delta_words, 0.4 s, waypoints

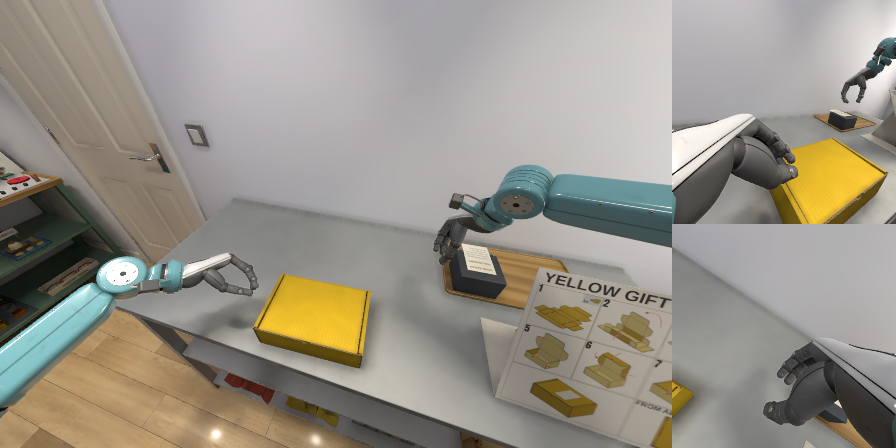R 256 400 375, -30 93 -21, 24 29 93, 38, tips 15 20 125, 21 73 125, 5 73 125. L -199 441 305, 74 64 -21, -37 12 -92, 2, tips 15 -38 124, 21 -55 125, 4 -56 125. Base. Camera 603, 0 63 77, 100 0 0

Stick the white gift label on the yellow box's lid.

R left 1 tipaway 0 close 1t500500500i500500500m500500500 L left 1 tipaway 0t500500500i500500500m500500500 B539439580
